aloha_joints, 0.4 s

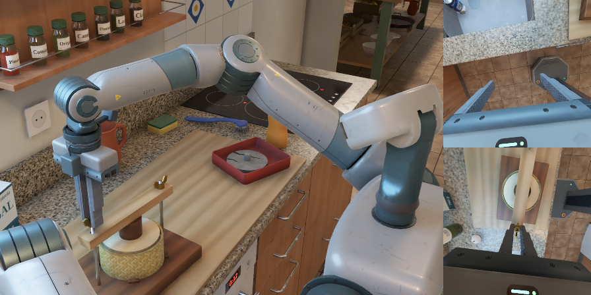R joints 121 -3 -107 70 -54 86 -19, 603 112 1132, 0 0 -100, -100 8 0, 16. L joints 23 122 -5 126 125 -89 28, 329 475 1152, 0 0 -100, 0 -100 0, 128. Torso joints 669. Base. Camera -48 758 1779, 43 -77 -48, -87 -50 2
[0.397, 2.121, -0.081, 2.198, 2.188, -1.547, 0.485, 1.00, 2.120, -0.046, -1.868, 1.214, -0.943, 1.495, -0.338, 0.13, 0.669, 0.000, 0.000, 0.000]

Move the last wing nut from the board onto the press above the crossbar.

[0.396, 2.121, -0.080, 2.197, 2.189, -1.548, 0.485, 1.00, 2.121, -0.046, -1.888, 1.230, -0.935, 1.470, -0.337, 0.01, 0.669, 0.000, 0.000, 0.000]
